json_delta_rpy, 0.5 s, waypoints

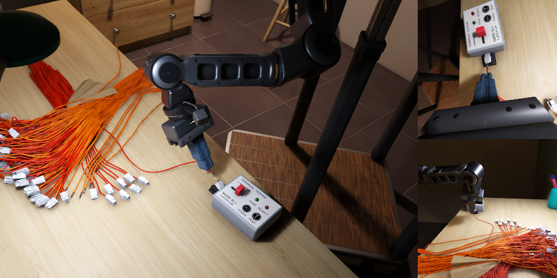R 421 571 41, -49 23 -84, 58 80 -12, 1. Camera 388 1179 697, 4 -72 -69, -98 -15 10

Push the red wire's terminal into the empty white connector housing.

{"arm": {"position": {"x": -0.2, "y": 0.3, "z": 0.4}, "rotation": {"roll": 0.0, "pitch": -0.1, "yaw": 0.0}, "grip": 0.00}}
